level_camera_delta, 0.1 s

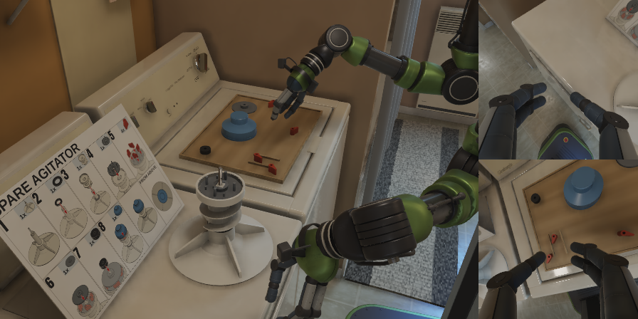R 122 618 1152, -42 91 4, 56 22 80, 37, tips 0 -28 145, 12 27 146, -12 26 146. L 77 639 516, -46 87 -20, -39 0 92, 36, tips 0 27 146, 12 -26 147, -12 -26 147. Base. Camera 776, 1 56 83, 100 -1 0

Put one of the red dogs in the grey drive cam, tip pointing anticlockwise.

R525526557511509495499t500500500i500500500m500500500 L500500500500500500501t500501500i500500500m500500500 B500500500
